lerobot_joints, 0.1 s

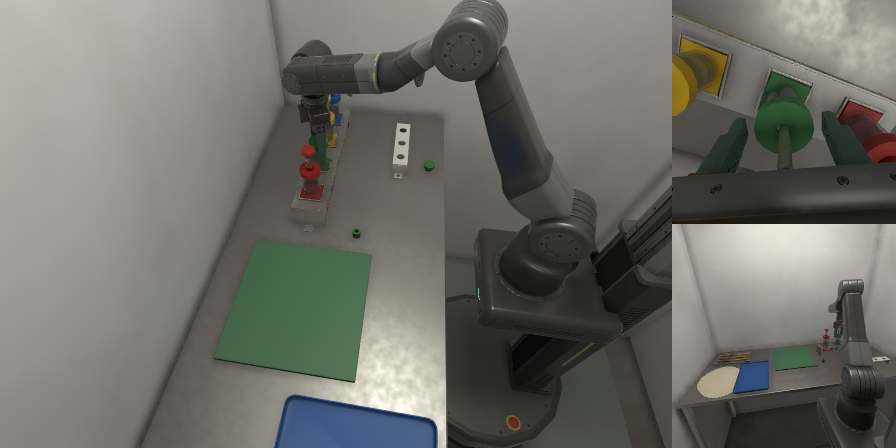R joints 17 46 59 0 75 137, 629 -237 160, 0 0 -100, -44 90 0, 70. Torso joints 466. Base. Camera 433 556 824, 12 -61 -78, -99 -17 -2
{"j1.pos": 16.6, "j2.pos": 46.5, "j3.pos": 58.9, "j4.pos": 0.0, "j5.pos": 74.6, "j6.pos": 137.5, "grip.pos": 63, "t1.pos": 465.8, "forward.pos": 0.0, "left.pos": 0.0, "turn_left.pos": 0.0}

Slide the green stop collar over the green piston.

{"j1.pos": 16.6, "j2.pos": 46.1, "j3.pos": 58.1, "j4.pos": 0.1, "j5.pos": 75.8, "j6.pos": 137.9, "grip.pos": 63, "t1.pos": 465.9, "forward.pos": -0.1, "left.pos": -0.1, "turn_left.pos": 0.0}
